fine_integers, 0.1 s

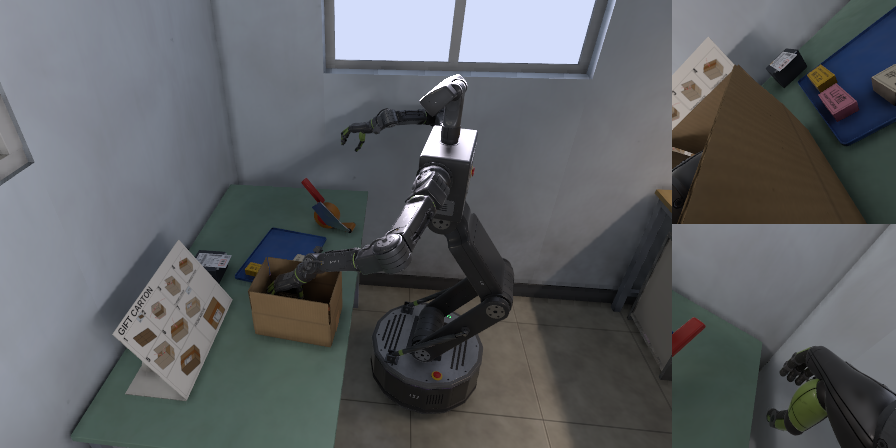R 477 -285 296, 37 1 -93, 93 0 37, 50, tips 15 14 125, 21 80 126, 4 79 125, -12 80 122, -27 81 110. L 459 482 57, 6 1 -100, -99 -10 -6, 80, tips 16 1 124, 21 -94 126, 4 -94 125, -12 -94 121, -28 -92 108. Base. Camera -111 1527 1177, 28 -77 -57, -94 -33 -1
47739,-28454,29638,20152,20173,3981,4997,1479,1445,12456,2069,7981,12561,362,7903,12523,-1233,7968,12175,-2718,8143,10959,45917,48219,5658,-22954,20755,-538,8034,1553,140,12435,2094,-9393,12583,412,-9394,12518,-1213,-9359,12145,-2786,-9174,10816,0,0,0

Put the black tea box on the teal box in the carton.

47731,-28460,29639,20156,20175,3993,5022,1489,1442,12457,2068,7975,12559,384,7988,12530,-1236,7951,12173,-2716,8147,10957,45945,48062,5697,-22948,20758,-546,6550,1653,-860,12535,2085,-8969,12640,424,-9092,12517,-1313,-9059,12245,-2794,-9240,10785,4,10,-2
